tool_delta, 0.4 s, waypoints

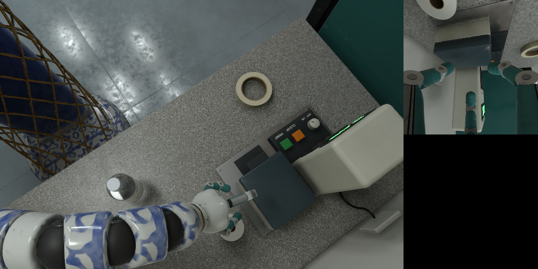R 85 745 29, 62 74 24, 3 -34 94, 60, tips 0 -38 147, 33 19 147, -33 19 146. Camera 939, 0 97 24, 100 0 0

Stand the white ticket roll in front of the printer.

R555406527519489524548t500476500i521512500m479512500
